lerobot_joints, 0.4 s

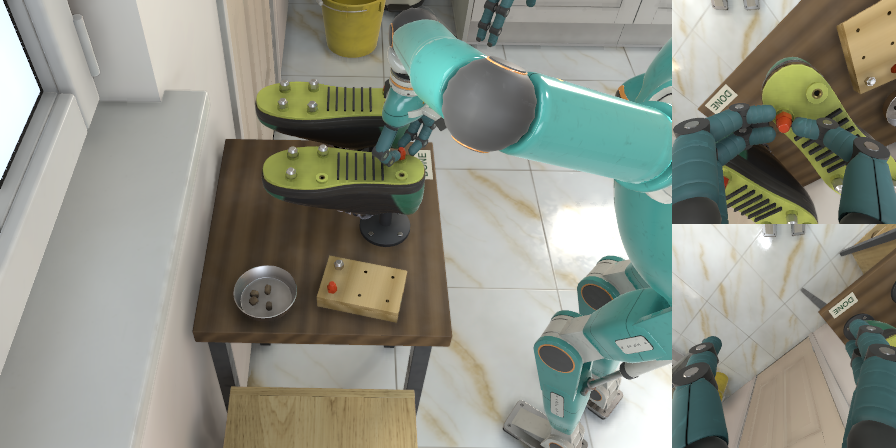R joints 115 44 -64 104 103 -100 -2, 420 -16 260, 0 0 -100, 0 100 0, 126, tips 0 -75 146, 12 74 147, -12 74 147. L joints -34 131 49 116 -69 66 132, 409 305 164, 0 0 -100, 6 100 0, 14, tips 0 16 129, 12 -15 131, -12 -15 131. Torso joints 425. Base. Camera -38 994 971, 41 -48 -77, -76 -65 1
{"right_j1.pos": 115.3, "right_j2.pos": 43.7, "right_j3.pos": -64.5, "right_j4.pos": 104.0, "right_j5.pos": 103.2, "right_j6.pos": -99.5, "right_j7.pos": -2.2, "right_grip.pos": 100, "right_thumb_x.pos": 0.0, "right_thumb_y.pos": -74.9, "right_thumb_z.pos": 145.6, "right_index_x.pos": 11.5, "right_index_y.pos": 73.6, "right_index_z.pos": 146.7, "right_middle_x.pos": -11.5, "right_middle_y.pos": 73.6, "right_middle_z.pos": 146.7, "left_j1.pos": -33.6, "left_j2.pos": 130.5, "left_j3.pos": 49.3, "left_j4.pos": 115.8, "left_j5.pos": -69.3, "left_j6.pos": 66.4, "left_j7.pos": 132.4, "left_grip.pos": 11, "left_thumb_x.pos": 0.0, "left_thumb_y.pos": 16.0, "left_thumb_z.pos": 129.4, "left_index_x.pos": 11.5, "left_index_y.pos": -15.5, "left_index_z.pos": 131.2, "left_middle_x.pos": -11.5, "left_middle_y.pos": -15.0, "left_middle_z.pos": 131.0, "t1.pos": 425.0, "forward.pos": 0.0, "left.pos": 0.0, "turn_left.pos": 0.0}

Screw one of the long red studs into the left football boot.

{"right_j1.pos": 115.4, "right_j2.pos": 43.7, "right_j3.pos": -64.4, "right_j4.pos": 104.0, "right_j5.pos": 103.3, "right_j6.pos": -99.6, "right_j7.pos": -2.2, "right_grip.pos": 100, "right_thumb_x.pos": 0.0, "right_thumb_y.pos": -74.9, "right_thumb_z.pos": 145.6, "right_index_x.pos": 11.5, "right_index_y.pos": 73.6, "right_index_z.pos": 146.8, "right_middle_x.pos": -11.5, "right_middle_y.pos": 73.6, "right_middle_z.pos": 146.8, "left_j1.pos": -34.9, "left_j2.pos": 130.1, "left_j3.pos": 50.8, "left_j4.pos": 115.2, "left_j5.pos": -69.1, "left_j6.pos": 67.2, "left_j7.pos": 127.2, "left_grip.pos": 3, "left_thumb_x.pos": 0.0, "left_thumb_y.pos": 15.2, "left_thumb_z.pos": 129.7, "left_index_x.pos": 11.5, "left_index_y.pos": -6.6, "left_index_z.pos": 130.5, "left_middle_x.pos": -11.5, "left_middle_y.pos": -6.1, "left_middle_z.pos": 130.4, "t1.pos": 424.5, "forward.pos": -0.1, "left.pos": 0.0, "turn_left.pos": 0.0}
